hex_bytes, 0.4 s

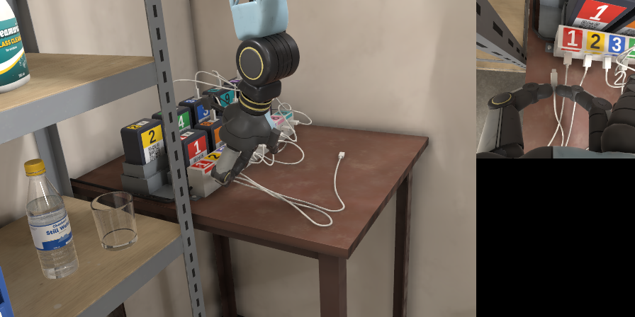R -50 416 946, -31 90 32, 51 -12 85, 4, tips 0 -17 158, 30 126 156, 0 10 162, -30 125 156. Base. Camera 484, -3 37 93, 100 9 0

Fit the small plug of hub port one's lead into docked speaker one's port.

8959047DE8C257598EFFF800800800800800800800800800800800800800800800
